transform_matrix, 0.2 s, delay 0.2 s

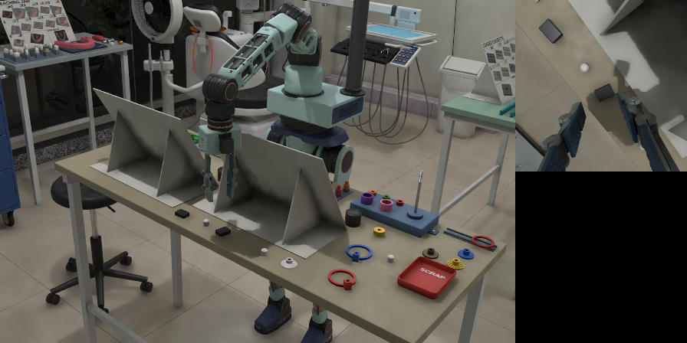R 652 191 984, -1 -1 -100, -92 38 0, 48. Base. Camera 1662 1149 1676, -70 -58 -41, -64 76 3
matrix: -0.383 -0.924 -0.006 0.652 -0.924 0.383 -0.009 0.191 0.011 0.002 -1.000 0.984; gripper: 0.048
base: 0.000 0.000 0.000

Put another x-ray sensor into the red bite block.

matrix: -0.215 -0.977 -0.002 0.652 -0.977 0.215 -0.006 0.203 0.006 0.001 -1.000 0.917
